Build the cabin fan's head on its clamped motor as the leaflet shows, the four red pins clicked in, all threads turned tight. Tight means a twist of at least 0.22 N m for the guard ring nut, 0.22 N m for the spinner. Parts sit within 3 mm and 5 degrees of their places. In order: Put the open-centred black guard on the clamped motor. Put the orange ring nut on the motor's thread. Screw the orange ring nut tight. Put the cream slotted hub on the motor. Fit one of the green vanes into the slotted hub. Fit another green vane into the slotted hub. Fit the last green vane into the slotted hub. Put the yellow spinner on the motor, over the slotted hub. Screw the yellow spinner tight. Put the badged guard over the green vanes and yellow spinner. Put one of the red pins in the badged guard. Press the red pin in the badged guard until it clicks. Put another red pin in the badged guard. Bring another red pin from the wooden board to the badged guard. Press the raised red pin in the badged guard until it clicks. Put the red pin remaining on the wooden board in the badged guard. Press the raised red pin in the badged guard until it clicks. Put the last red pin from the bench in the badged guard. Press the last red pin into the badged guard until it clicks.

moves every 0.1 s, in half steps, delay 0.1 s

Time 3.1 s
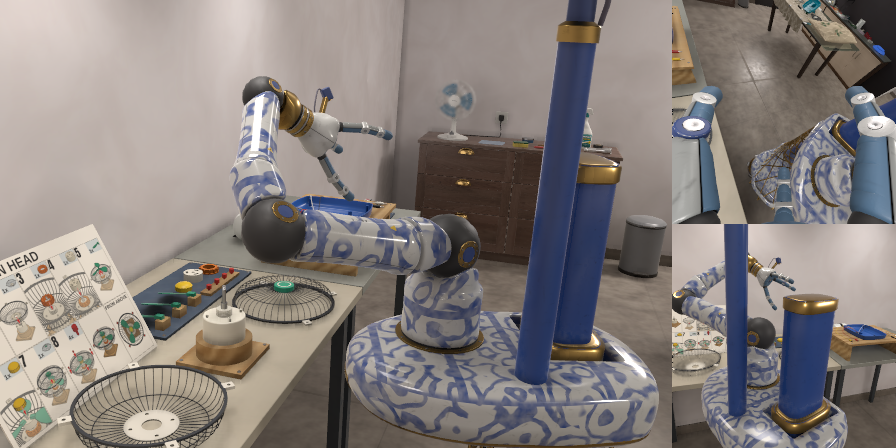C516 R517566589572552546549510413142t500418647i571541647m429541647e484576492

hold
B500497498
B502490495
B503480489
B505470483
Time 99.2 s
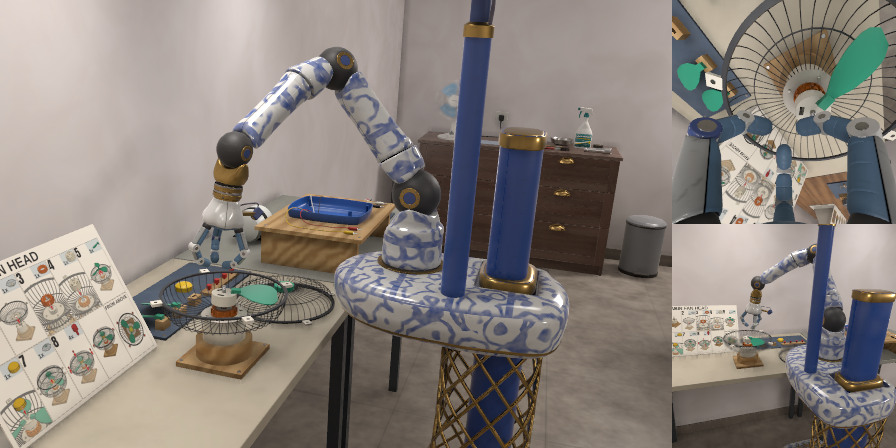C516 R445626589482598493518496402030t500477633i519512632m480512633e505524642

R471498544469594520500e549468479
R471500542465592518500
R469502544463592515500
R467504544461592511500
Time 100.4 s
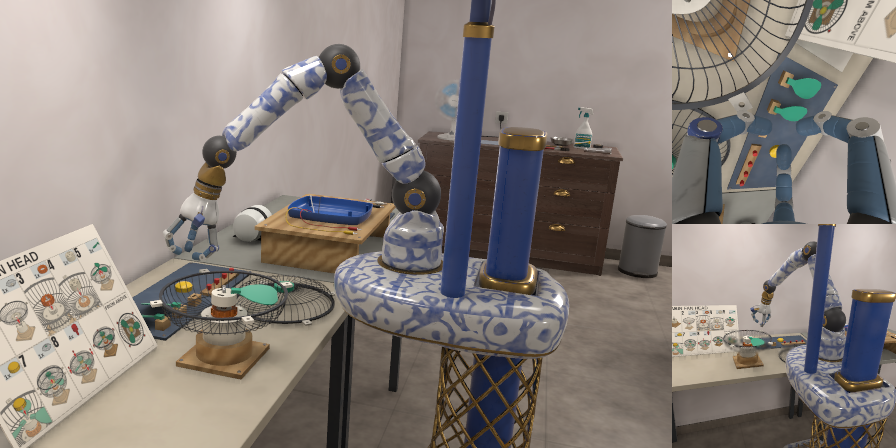C516 R423631617473596498414477546030t500477633i520512632m480512633e506522634

R470532536481598483500
R474538534483600489500e459536493
R478544530485602489500
R480550525487600485500
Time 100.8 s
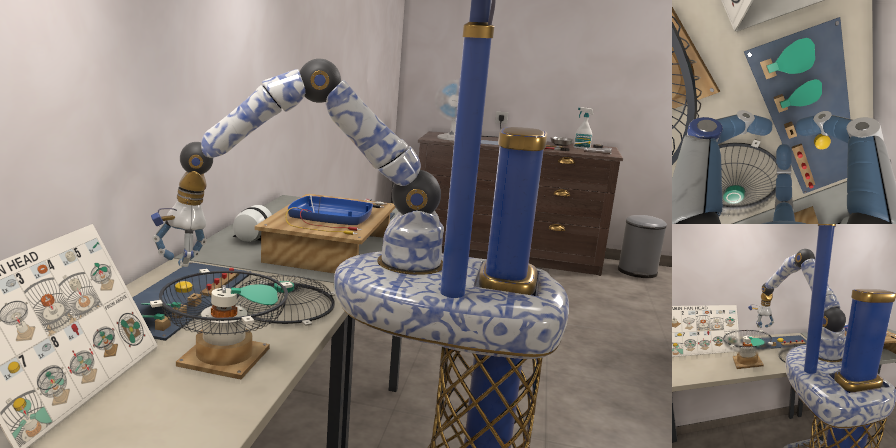C516 R418639625484599499467495594030t500477633i520512632m480512633e496531633

R483558517492588478500
R489564511496572476500
R494564506499542484500
R498558504500516496500
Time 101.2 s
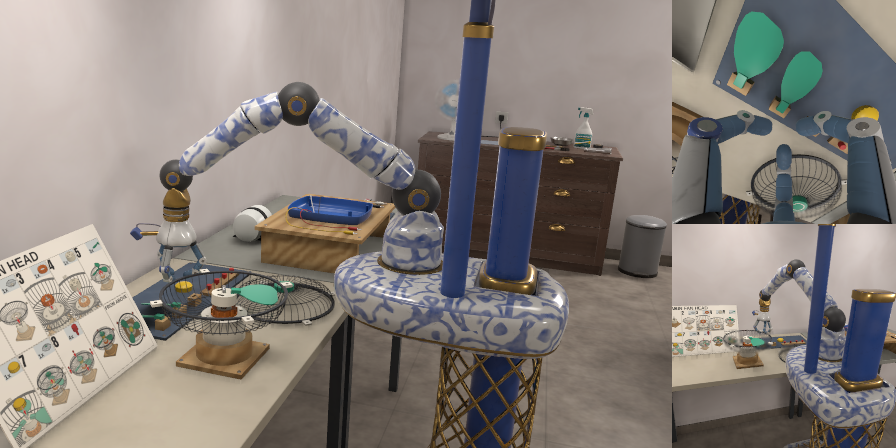C516 R415652628500600500526500596030t500477633i520512632m480512633e484543629

R500540502
R502524500
R502512500
R500504500500500500500
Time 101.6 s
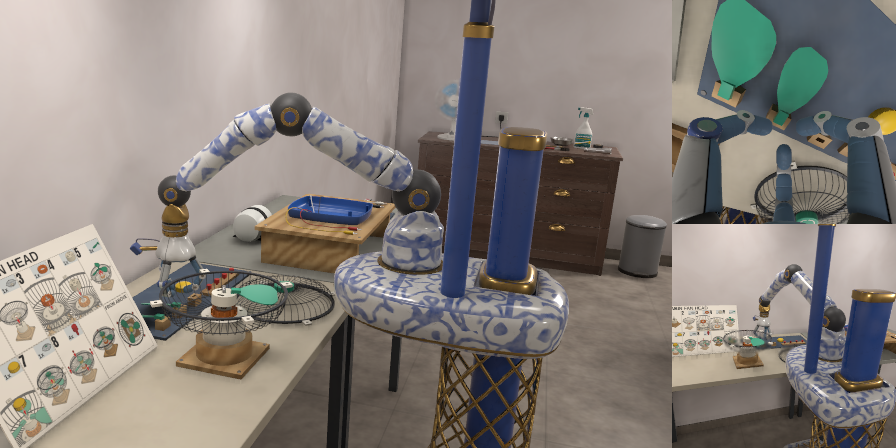C516 R415660628500600499530500596030t500477633i520512632m480512633e481549629

hold
R500500500
hold
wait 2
R500520500
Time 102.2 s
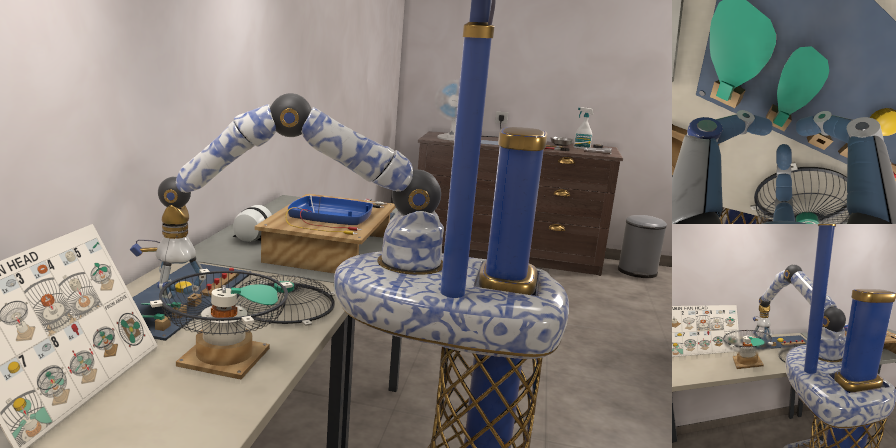C516 R415660628500600499530500595030t500477633i520512632m480512633e480550629

R500540498t500504500i498498500m502499500
R500540498t500506500i496497500m504498500
R502526500
R502512500t500504500i496498500m504497500
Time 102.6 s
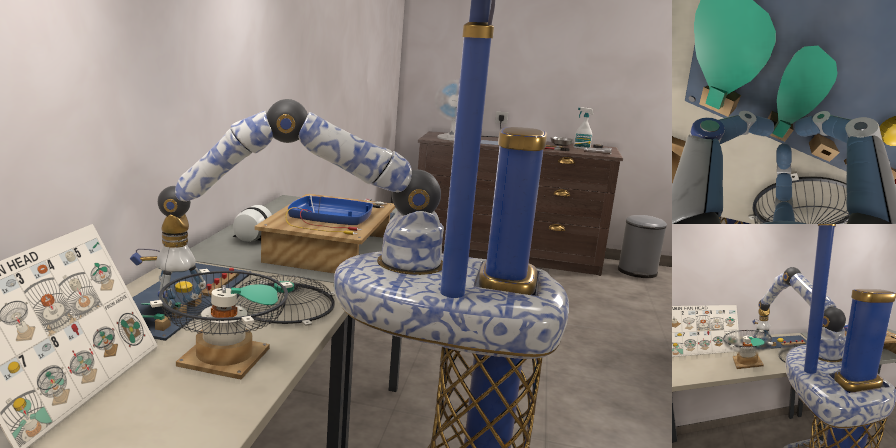C516 R415666628501600499530500595026t500480633i518510632m481511633e478553628

Rt500503500i496498500m504497500
Rt500498500i496498500m504497500
Ri500499500m505498500
Rt500502498i498498498m503499498
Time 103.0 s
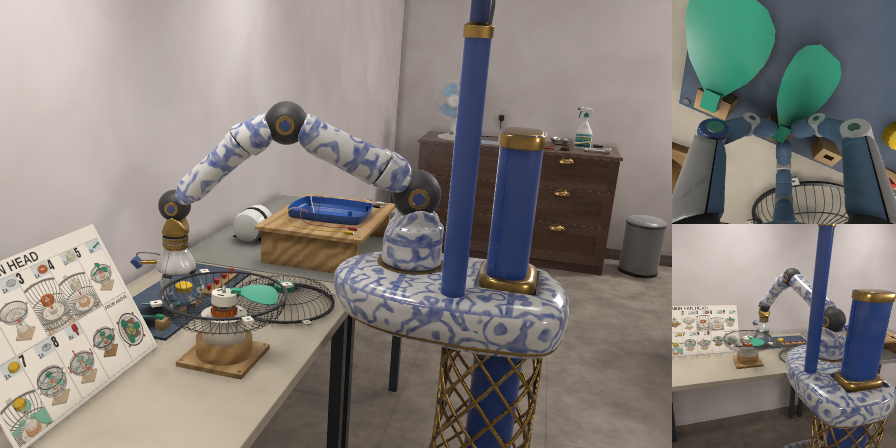C516 R415668628500600499530500595018t500482633i515509633m485508633e478554628

Rt500506497i494496496m506497495
R500500500t500509495i489494493m510495492
R500492500t500507496i491495494m508495494
R500480500i492495495
R500460500m508495494
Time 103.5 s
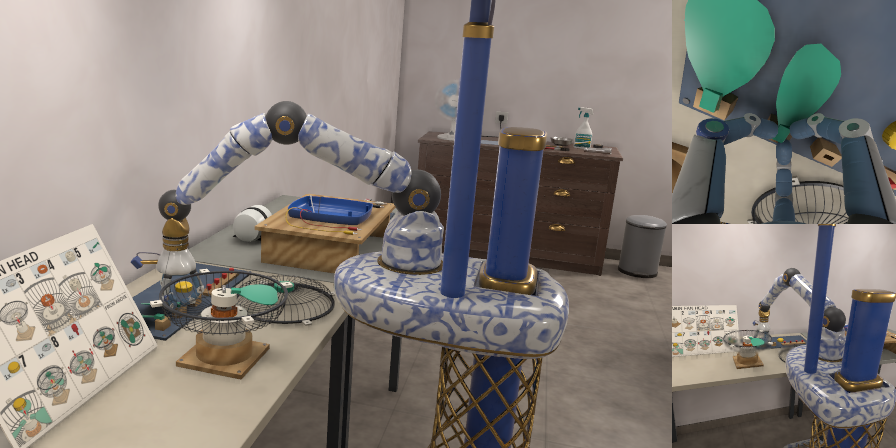C516 R415667628500600499530500595016t500484632i514508632m487508632e478554628

R500444500i491495494
R500444500m509495494
R500454500
R500474500
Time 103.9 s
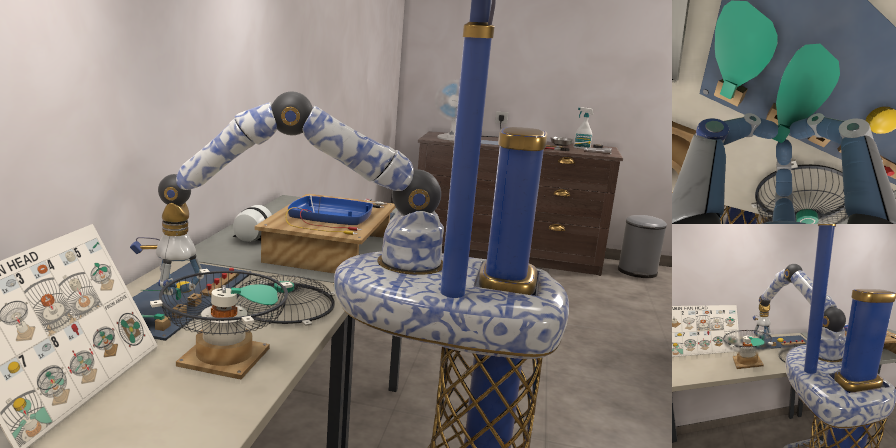C516 R415657628500600499530501595016t500484632i514508632m487508632e481548628

hold
hold
hold
R502476500500496504500
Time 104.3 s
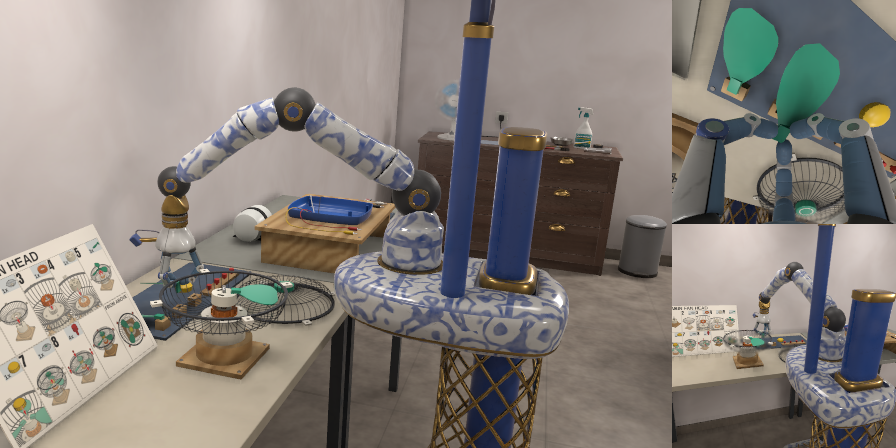C516 R415654628500600499530500595016t500484632i514508632m487508632e482546628

R506448496501490512500
R515426485502474530500
R524418470503456546500
R535418453508444552500t500507496i490494493
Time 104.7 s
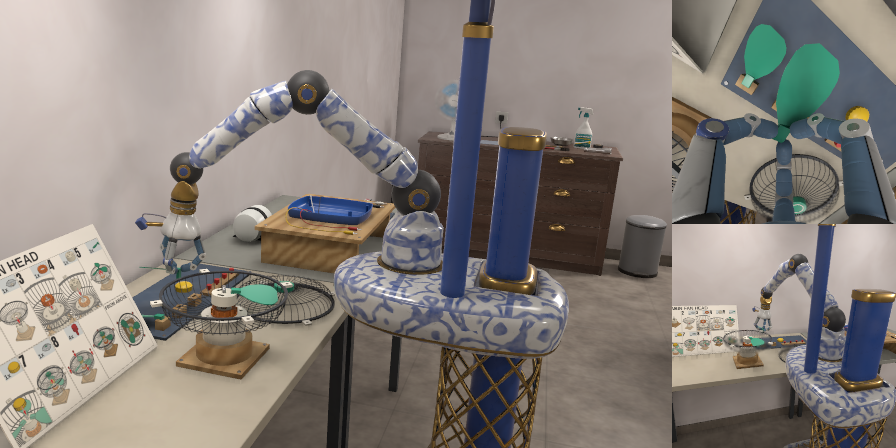C516 R416643626485599500516503599016t500484632i514508632m487508632e490537628

R544426439512438551500
R553438422515434539500
R560448412520432523500
R561460404521430509500
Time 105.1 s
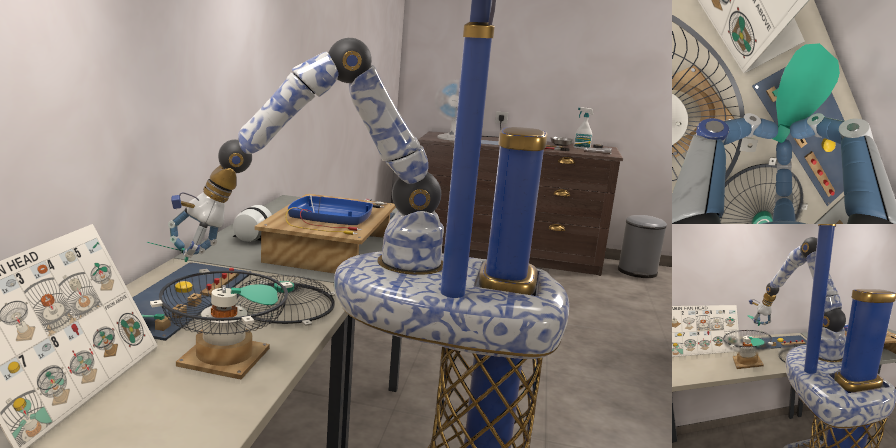C516 R425627612455589493470491595016t500484632i514508632m487508632e511519627

R563470399522430496500
R559482404525432480500e506496502
R555492404528434464500
R552506406527438456500
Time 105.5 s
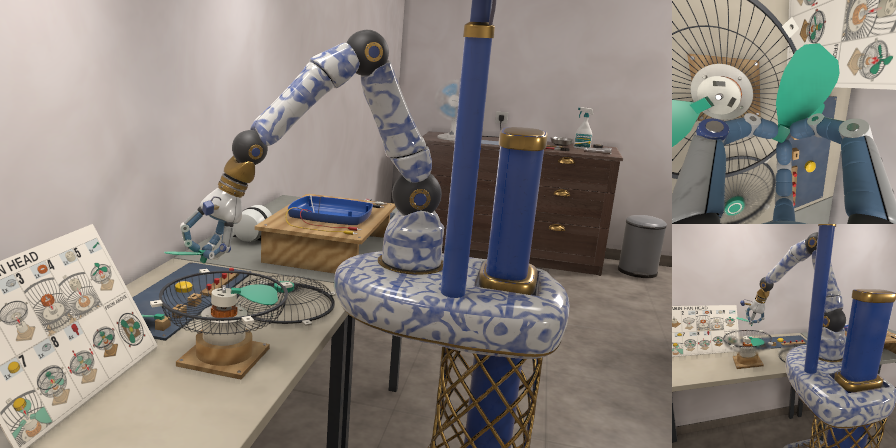C516 R439622590465593488426481565016t500484632i514508632m487508632e520514625

R550520410523444458500
R536536439514464471500
R516546471505484486500
R505540492502496494500
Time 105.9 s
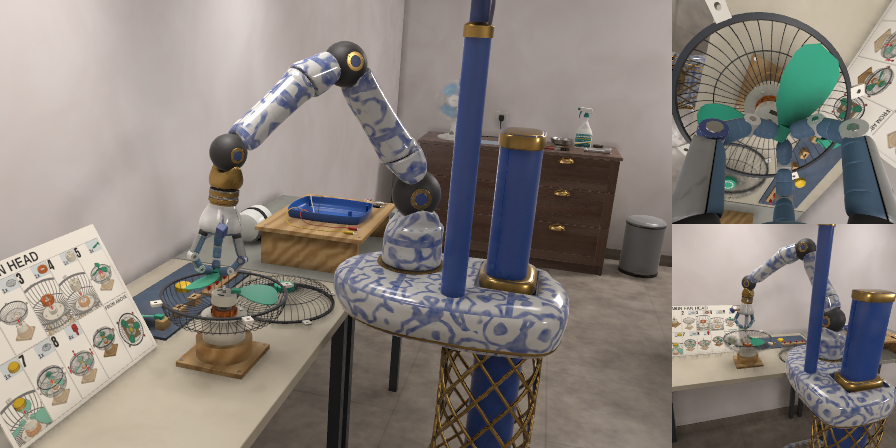C516 R448627575492600495406494534016t500484632i514508632m487508632e509520620

R502524498
R500512500
hold
hold
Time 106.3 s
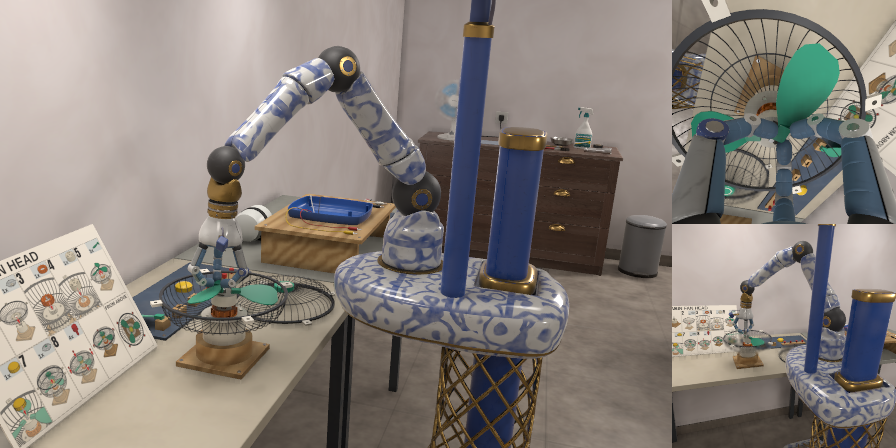C516 R449632574493600495406495533016t500484632i514508632m487508632e505523619

R500500500
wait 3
R502502502498500502500
R502506502498502502500
R502506500498502502500
hold
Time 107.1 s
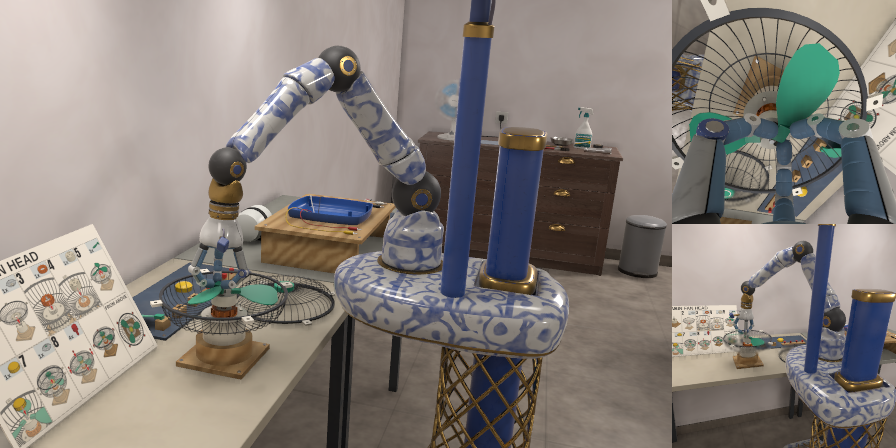C516 R449633575492600494406495534016t500484632i514508632m487508632e505523619

hold
hold
hold
R500508502
R500518502
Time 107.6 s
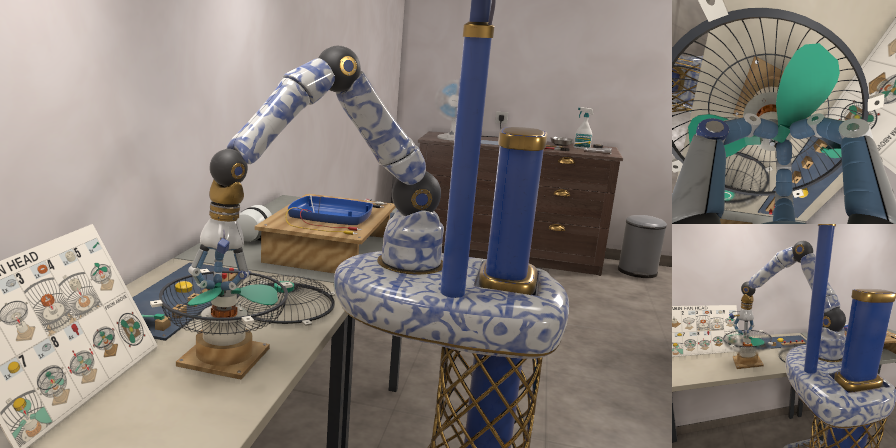C516 R449633574492599494406494534016t500484632i514508632m487508632e505523619

R500520500i489495493m509496495
R500516500498500500500
R500510500
hold
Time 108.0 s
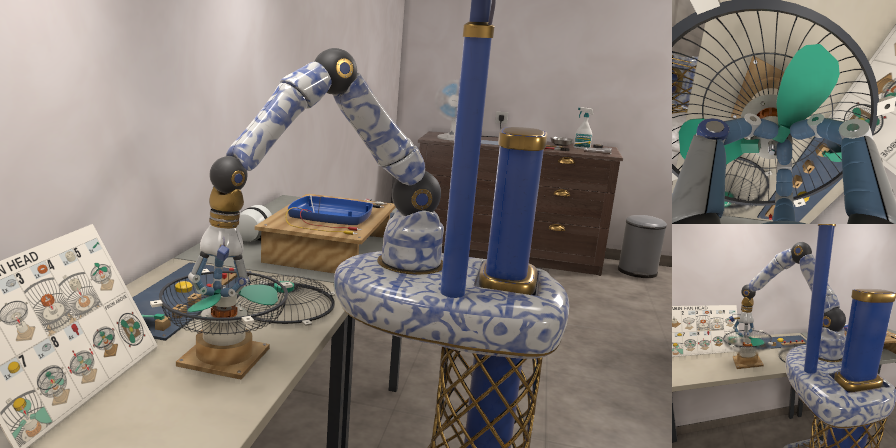C516 R449637575492599493406495534016t500484632i513509632m487508632e504524618

R502502500
hold
hold
hold
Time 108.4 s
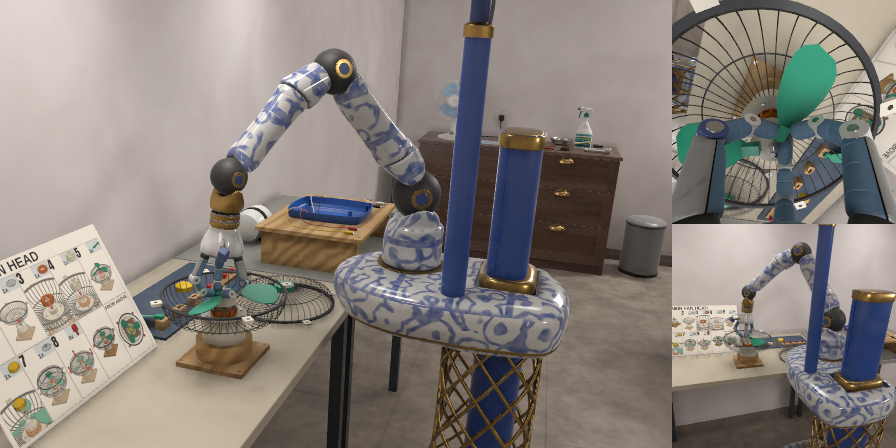C516 R449638575492599493406495534016t500484632i513509632m487509632e503524618

hold
R498498502500510500500
R496500502500520500500
R496500502500524500500
